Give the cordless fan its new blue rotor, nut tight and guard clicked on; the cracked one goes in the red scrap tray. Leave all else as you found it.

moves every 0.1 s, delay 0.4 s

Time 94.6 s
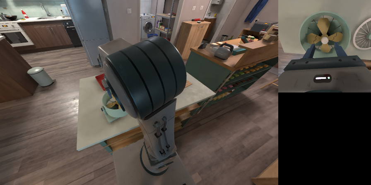C546 R462611352500600500582500557066e499521279 E478546

R500507500e492503498
hold
hold
hold
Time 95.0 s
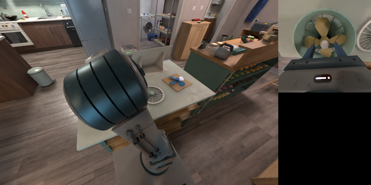C546 R463621352500600500584500554066e488524277 E478546

R500500500500500500460
R500500500500500500460
R500500500500500500460
R500500500500500500467
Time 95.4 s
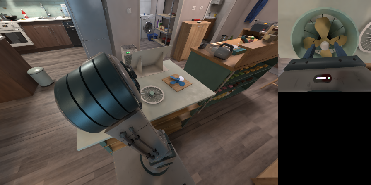C546 R463622352500600500584500554066e485525276 E478546

hold
hold
R500500499500488500500
R500500500500467500500
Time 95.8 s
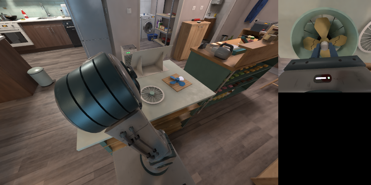C546 R463622352500600500584500554029e485525276 E478546

R500500500500451500500
R500500500500445499500
R500501500499445499500
R500501500499446499500
R500501500500446499500
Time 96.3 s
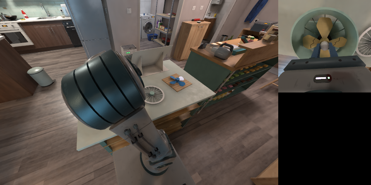C546 R463622352500600500571500570029e488524278 E478546

R500501500499446499500
R500501500499446499500
R500501500499445499500
R500501500499445499500e501500502
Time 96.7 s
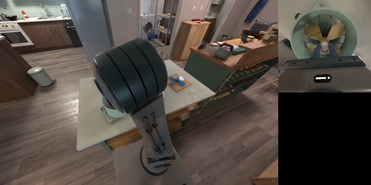C546 R463622352500600500499500600029e496522283 E478546

R500501500499446499500
R499501500499446499500
R499501500499446499500
R499501501500445498500
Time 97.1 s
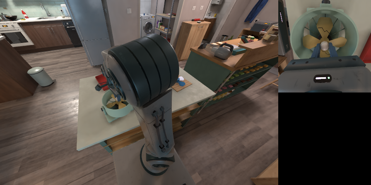C546 R463622352500600500428499569029e500521285 E478546

R499501501500445498500
R499501501500446499500
R499501501500446499500
R499501501500446499500
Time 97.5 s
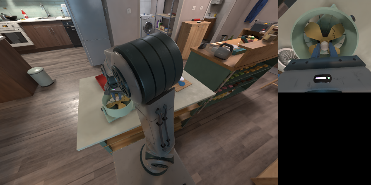C546 R463622352499600500400499497029e502521286 E478546

R499501501500446499500
R499501501500445499500
R499501500500445499500e498500500
R499501500500446499500
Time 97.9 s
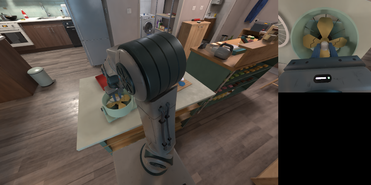C546 R463622352499600500432499427029e503521287 E478546

R499501500500446499500
R499501500500446499500
R499501500500445500500
R499501500500445500500
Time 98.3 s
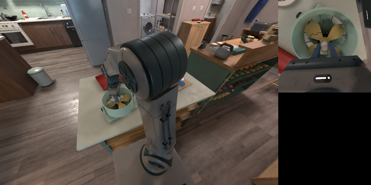C546 R463622352500600500505500400029e504521288 E478546

R499501500500446499500
R499501500499446499500
R499501500499446499500
R499501500500456499500
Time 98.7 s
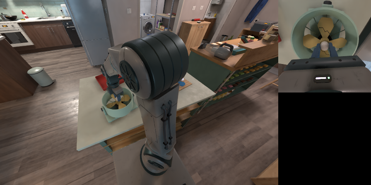C546 R463622352500600500575500434029e505520288 E478546

R499501500500475499500
R499501500500489499500
R499501500500494499500
R499501500500495499500
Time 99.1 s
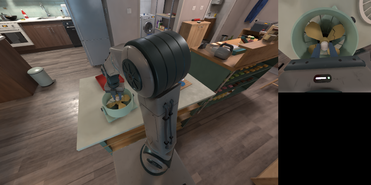C546 R463622352499600500600500506029e506520289 E478546

R500501500500495499500
R500501500500495499500
R499501500500495499500
R499501500500494499500
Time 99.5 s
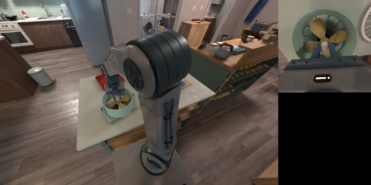C546 R463622352499600500595501532029e506520289 E478546

R499501500500494499500
R500502500500495499500
R500503500500495499500e504500506
R500502500500495500500e508500509
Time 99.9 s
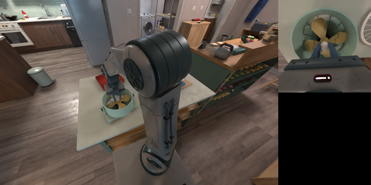C546 R463622352499600500592500539029e506520289 E478546

R500502500499495500500e510501509
R499503500499494500500e509501510
R499502500500494500500e510501510
R499502500500495500500e510501510
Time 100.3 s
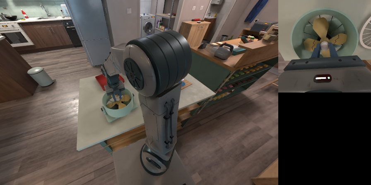C546 R463622352500600500588500547029e507520290 E478546

R499503500499495500500e511501511
R499503500500495500500e512502512
R499502500500496500500e512501511
R499501500e507501507
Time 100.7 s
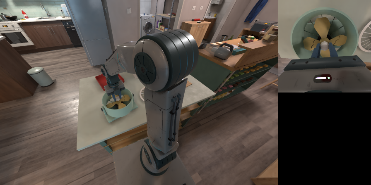C546 R463622352500600500584500554029e511520293 E478546

R499501500500499500500
hold
hold
R499501500500501500515
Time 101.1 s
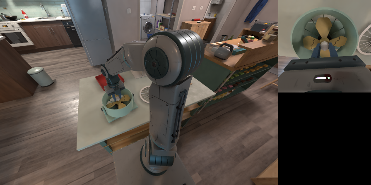C546 R463622352500600500580500560029e516521297 E478546

hold
hold
hold
R501500500500507500500
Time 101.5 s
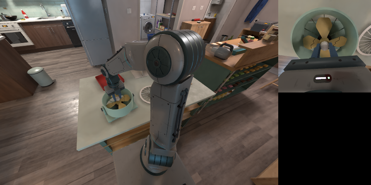C546 R463622352500600500579500561029e517521298 E478546

R501500501500527501500
R500500500500547501500
R500500500500556500500
R500500500500557500500
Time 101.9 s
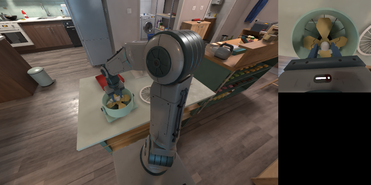C546 R462622352500600500579500561044e517521298 E478546

R500500500500558500500
R500500500500558501500
R500500500500557501500
R500500500500557500500
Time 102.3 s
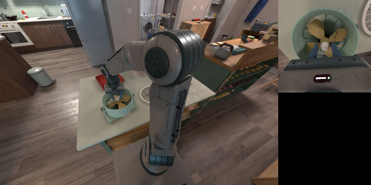C546 R463622352500600500600500508044e516521297 E478546

R500500500500557500500
R500500500500557500500
R501500500500557500500
R500500500500558500500
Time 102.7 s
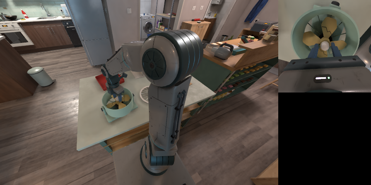C546 R463622352499600500573500431044e515521296 E478546

R500500500500558501500
R500500500500557501500
R500500500500557500500
R500500500500557500500
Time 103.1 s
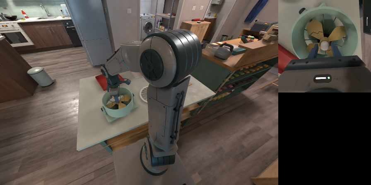C546 R463622352500600500498500400044e513521295 E478546

R500500500500557500500
R500500500500557501500
R500500500500558501500
R500500500500558500500
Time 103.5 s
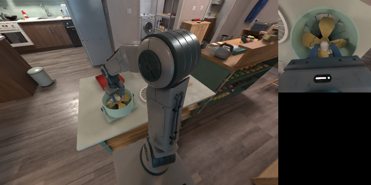C546 R463622352500600500424500435044e513521294 E478546

R500500500500557500500
R500500500500557500500
R500500500501557501500
R500500500501557500500
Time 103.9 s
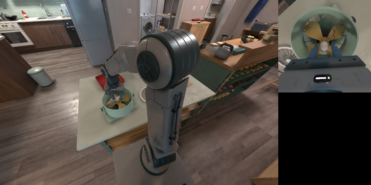C546 R463622352500600500401500513044e512520294 E478546

R500500500500557500500
R500500500500558501500
R500500500500558501500
R500500500500551500500
